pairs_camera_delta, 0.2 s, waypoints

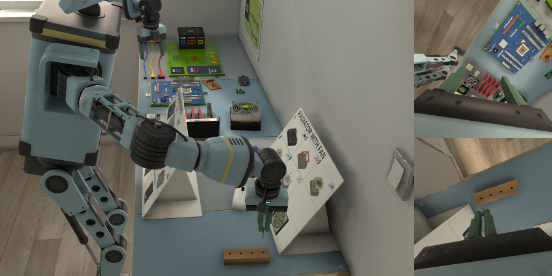R 160 248 1330, -1 85 52, -100 -2 2, 8. L -230 -353 2001, -2 84 54, 86 -26 44, 82. Base. Camera 1021, 2 -85 -53

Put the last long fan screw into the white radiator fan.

R: position x=-6 y=-47 z=-6 rotation rx=+0.3 ry=-6.8 rz=-4.0 grip=-8 | L: position x=+0 y=+0 z=+0 | base forward=+0 left=+0 turn_left=+0.0
